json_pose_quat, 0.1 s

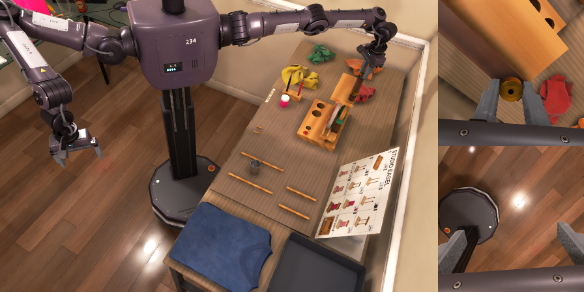R 321 -399 1159, 0 0 -100, 0 -100 0, 110. L 154 841 1130, -1 -1 -100, -99 13 1, 27. Base. Camera 999 -154 2000, -57 21 -80, 30 95 3
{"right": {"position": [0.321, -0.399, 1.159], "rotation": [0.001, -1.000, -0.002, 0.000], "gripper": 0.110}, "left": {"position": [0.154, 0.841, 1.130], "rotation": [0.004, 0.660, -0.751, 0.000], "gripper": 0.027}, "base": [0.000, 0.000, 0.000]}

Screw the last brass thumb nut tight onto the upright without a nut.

{"left": {"rotation": [0.005, 0.660, -0.751, 0.000], "gripper": 0.037}}
